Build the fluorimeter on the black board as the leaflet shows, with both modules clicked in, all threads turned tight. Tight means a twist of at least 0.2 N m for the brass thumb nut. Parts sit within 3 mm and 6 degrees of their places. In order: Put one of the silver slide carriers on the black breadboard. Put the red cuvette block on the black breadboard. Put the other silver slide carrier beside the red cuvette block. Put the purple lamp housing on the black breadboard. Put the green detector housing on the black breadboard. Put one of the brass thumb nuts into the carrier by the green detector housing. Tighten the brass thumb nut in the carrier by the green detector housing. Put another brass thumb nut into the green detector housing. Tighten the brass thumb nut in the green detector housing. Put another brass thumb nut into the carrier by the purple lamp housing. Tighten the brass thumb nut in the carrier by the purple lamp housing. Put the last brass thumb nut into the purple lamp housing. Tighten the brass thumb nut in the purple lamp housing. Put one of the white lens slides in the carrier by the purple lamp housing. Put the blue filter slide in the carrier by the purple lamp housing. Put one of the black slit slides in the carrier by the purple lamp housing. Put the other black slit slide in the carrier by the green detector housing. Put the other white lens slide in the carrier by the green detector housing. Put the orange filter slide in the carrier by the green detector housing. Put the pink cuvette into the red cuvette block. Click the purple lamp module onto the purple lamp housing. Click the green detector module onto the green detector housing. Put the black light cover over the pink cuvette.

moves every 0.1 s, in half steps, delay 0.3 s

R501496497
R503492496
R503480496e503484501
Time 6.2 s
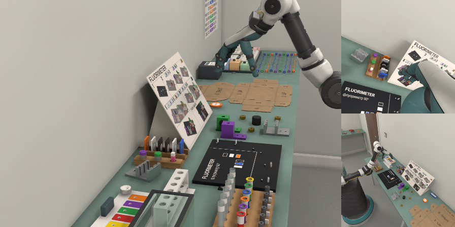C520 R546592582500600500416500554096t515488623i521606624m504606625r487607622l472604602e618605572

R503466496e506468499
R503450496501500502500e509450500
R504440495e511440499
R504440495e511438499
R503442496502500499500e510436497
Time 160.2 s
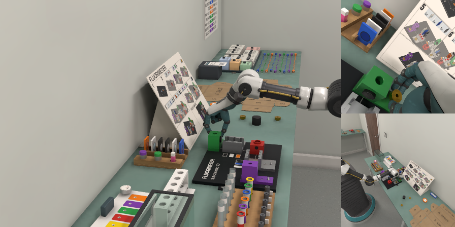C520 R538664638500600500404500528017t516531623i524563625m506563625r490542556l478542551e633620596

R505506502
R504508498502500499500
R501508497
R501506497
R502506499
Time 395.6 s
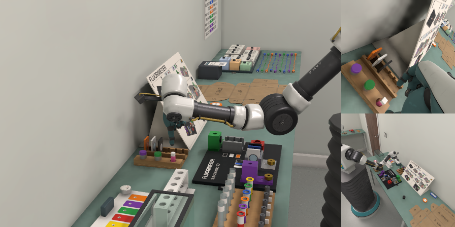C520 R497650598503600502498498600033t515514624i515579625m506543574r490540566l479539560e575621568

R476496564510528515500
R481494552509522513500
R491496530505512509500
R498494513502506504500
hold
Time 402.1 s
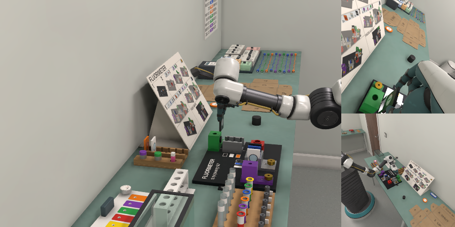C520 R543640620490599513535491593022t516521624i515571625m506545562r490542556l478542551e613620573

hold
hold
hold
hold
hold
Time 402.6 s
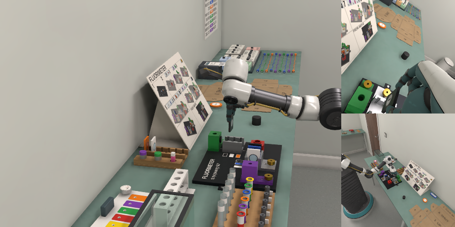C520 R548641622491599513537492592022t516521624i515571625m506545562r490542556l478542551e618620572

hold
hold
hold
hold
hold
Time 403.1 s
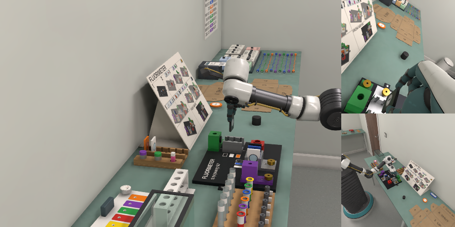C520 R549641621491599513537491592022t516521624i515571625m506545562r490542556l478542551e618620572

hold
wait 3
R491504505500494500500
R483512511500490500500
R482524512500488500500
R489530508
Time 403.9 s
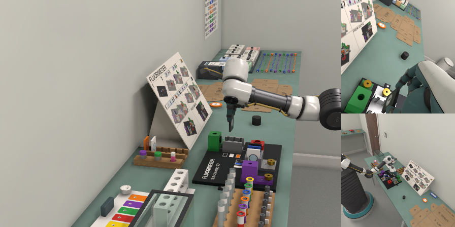C520 R549641621491599513537491592022t516521624i515571625m506545562r490542556l478542551e618620572

R496524502500496500500
hold
hold
hold
R504500498
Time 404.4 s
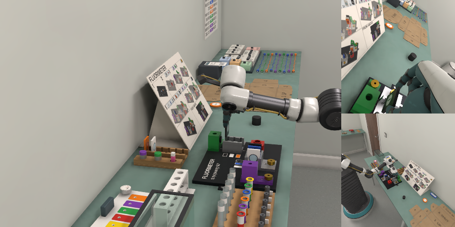C520 R545647624491599512531491595022t516521624i515571625m506545562r490542556l478542551e618620571

R504506498498502501500
R504512498
R502514499
R501516497
R501518497
R504522498
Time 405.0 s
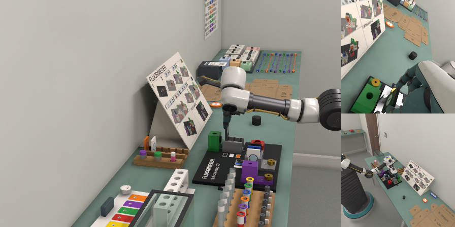C520 R546648623490599511532492594022t516521624i515571625m506545562r490542556l478542551e618620571

R504526498
R504524498
R502522499
R502512499
hold
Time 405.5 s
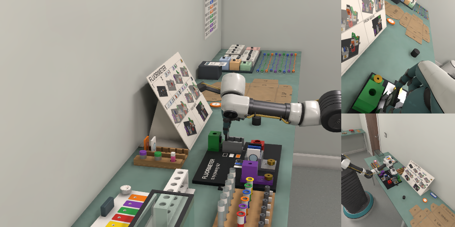C520 R546654623490599511532492594022t516521624i515571625m506545562r490542556l478542551e619621570

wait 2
Rt501506499i500495499
R502494499t499500500i500499500
Rt500498500i500502500
R502488499t500496500i500504500
R502476499t500494500i500507500m500499503r500499502l500499501
R501462497m500499506r500498506l501497503
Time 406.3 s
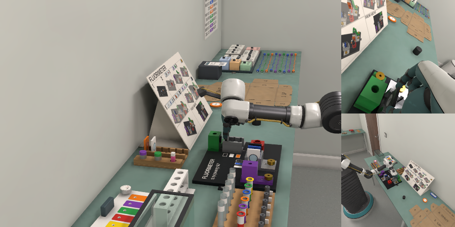C520 R546657623490599511532492594023t516520624i515572625m506545562r490542556l478542551e619622570

R501458497t500497500r500499505l501498505
R504462498m500500506
R504474498m500500506r500500502l500500502
Rm500499505r500500502l500501503
Rr500500502
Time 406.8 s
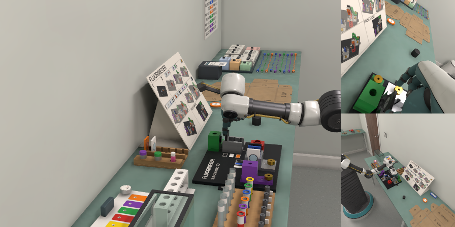C520 R545652623490599511532492594033t515514624i515579625m506544567r490540561l479539554e618621571

Rr500500502l500500502
Rr500500502l500500501
R502496499r500500502 B502497504
Rl501500501 B506490516
B514479534
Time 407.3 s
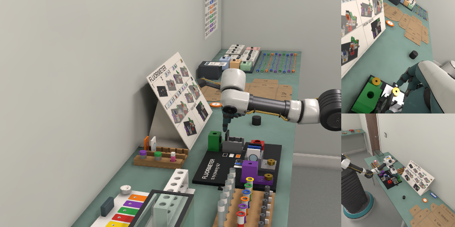C520 R546650623490599511532492594033t515514624i515579625m506543574r490541564l478540558e618621571

B521468551
Rl500499501 B527461563
B530457570
B531457570
B528460565
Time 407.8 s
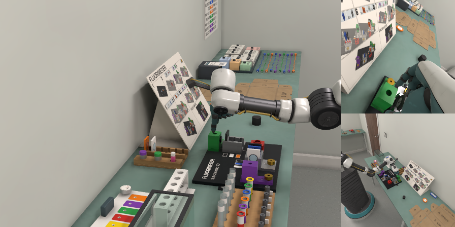C520 R531649619489599511524492597033t515514624i515579625m506543574r490541566l479540559e607620574

B523467554
B516477538
B508488520
hold
hold
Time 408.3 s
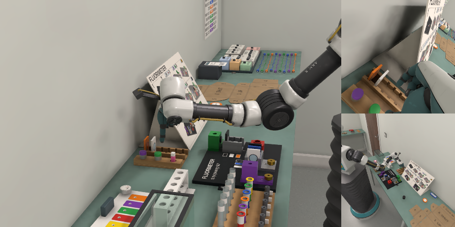C520 R487650604488599508501492600033t515514624i515579625m506543574r490541566l478539560e574621576

hold
hold
hold
hold
hold
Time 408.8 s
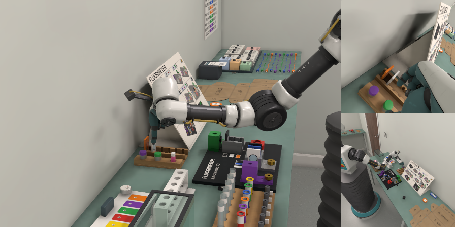C520 R483649599487599508498492600033t515514624i515579625m506543574r490541566l478539560e569621575

hold
hold
hold
hold
hold
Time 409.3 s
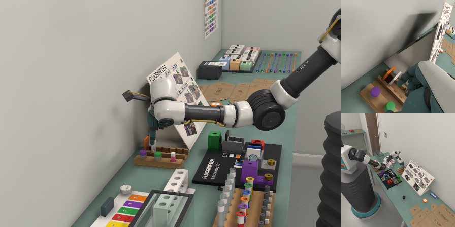C520 R482650600487599507498492600033t515514624i515579625m506543574r490541566l478539560e569621575

hold
hold
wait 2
R504496523500510504500
R504496548500520509500
R504496578503530514500
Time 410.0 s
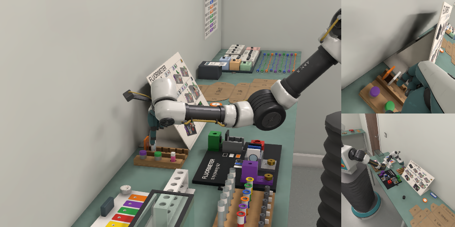C520 R482650600487599507498492600033t515514624i515579625m506543574r490541566l478539560e569621575

R504496587502534517500
R505496584504534516500
R505496571503530514500
R504494541
R502494517502508504500
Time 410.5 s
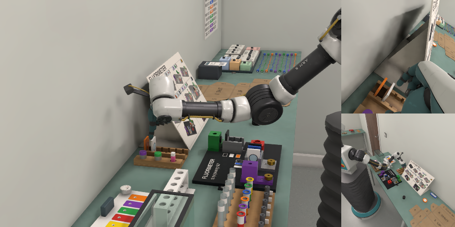C520 R482650614480597512517492598033t515514624i515579625m506543574r490541566l478539560e568618581

hold
hold
hold
R504496498
R504500498
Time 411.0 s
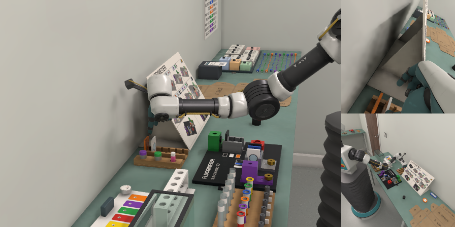C520 R482650621477596515528491596033t515514624i515579625m506543574r490541566l478539560e567616585

R503522496
R503546496
R503556496
R502546499
R502526499
hold
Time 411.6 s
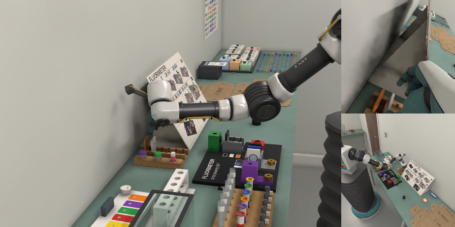C520 R482655621477596515528491596033t515514624i515579625m506543574r490541566l478539560e567617583

hold
hold
R504498498t500505500i500495500
hold
Rt500505500i500495500
Rt500504500i500495500
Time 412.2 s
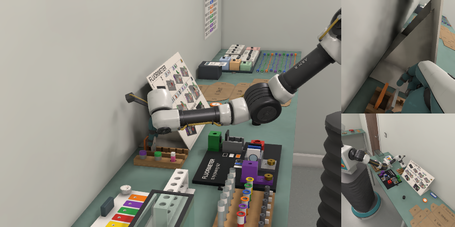C520 R482661621477596515528491596032t515514624i515579625m506543574r490541566l478539560e567617582

Rt500504500i500495500
Rt500499500i500495500
Rt500501500i500498500
Rt500506499i500495499m500500499r500500499l501501498
Rt501512498i501492498m500500497r500500497
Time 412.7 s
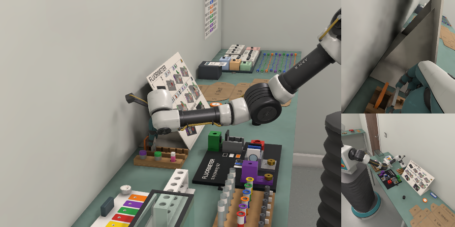C520 R482661621477596515528491596023t515519624i515572626m506543574r490541566l478539560e567617582

Rt501512498i501490498m500500497l501500497
R502490499t500513498i501489498m500500497r500500497l501500497
R502482499m500500497r500500497
R503462501m500500497r500500497l500500498
R505444497t501511498m500500497r500500497l500500498
R511422487500494500500
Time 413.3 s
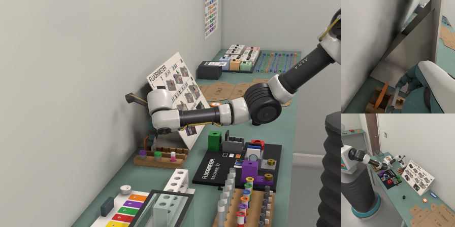C520 R482660621477596515528491596021t515521624i515571625m506543570r490540562l479539556e567617582

R519412469500484500500m500500497r500501497l500501498
R533418448500472500500
R543434429500464500500
R544452426500462500500m500501498r500501499l500501498
R538462436500468500500
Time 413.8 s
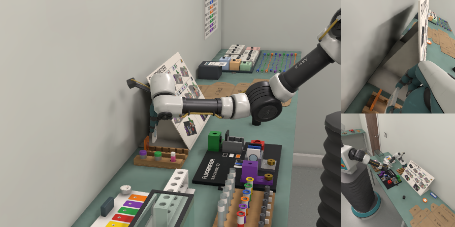C520 R484646618476596514522491597021t515521624i515571625m506543565r490541558l479540553e569617586

R522476461499480498500
Rm500501499r499501499
hold
R502498499
hold
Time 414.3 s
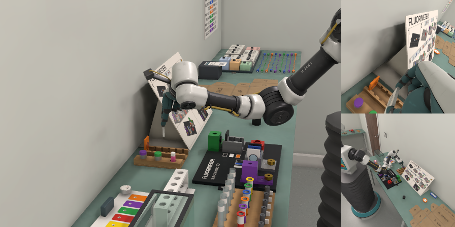C520 R492637604473596508499491600022t515521624i515571625m506544563r490542557l478541551e578623590

hold
B498502496
B494508484
B487517466
B481526449
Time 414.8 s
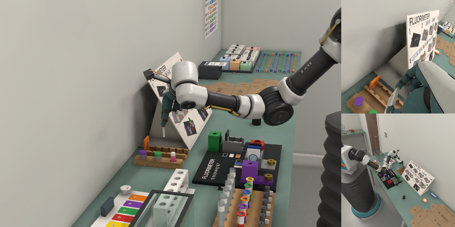C520 R492637604474596508499492600022t515521624i515571625m506545562r489542556l478541551e578623590

B477533437
B475537430
B474537429
B476534435
B480529445
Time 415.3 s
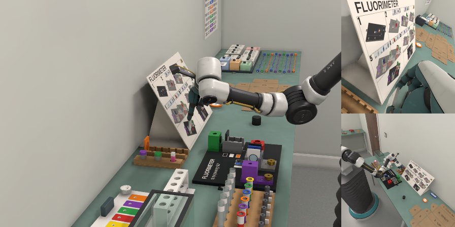C520 R519637619475596512514492599022t515521624i515571625m506545562r489542556l478541551e598623592

B486521460
B493511478
hold
hold
hold
